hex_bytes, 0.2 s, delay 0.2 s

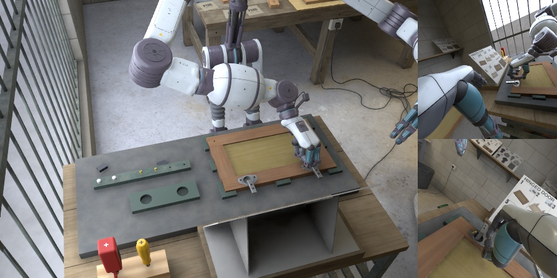R 326 1008 847, 8 96 -25, 42 -26 -87, 0, tips 24 44 134, 27 69 135, 9 54 88. L 626 887 891, -42 91 -7, 59 33 74, 119, tips 21 14 152, 30 -130 154, 6 -130 154. Base. Camera 1078, 0 72 69, 100 0 0

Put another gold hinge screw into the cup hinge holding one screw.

8057FA8138077EF80AFEB800800800800800800800800800800800800800800800000800800800800800800800800800800800800
